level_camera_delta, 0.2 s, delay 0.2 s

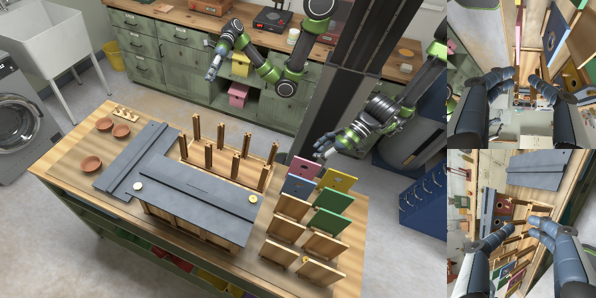R -32 613 859, -41 68 -61, -3 66 75, 21, tips 0 -20 145, 12 19 147, -12 19 147. L 366 684 545, -45 86 23, -45 0 -89, 21, tips 0 20 145, 12 -19 146, -12 -19 146. Base. Camera 936, 3 78 62, 100 -4 0

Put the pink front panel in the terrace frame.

R498499506504505493499t500500500i500500500m500500500 L502522505503501498501t500500500i500500500m500500500 B500499500
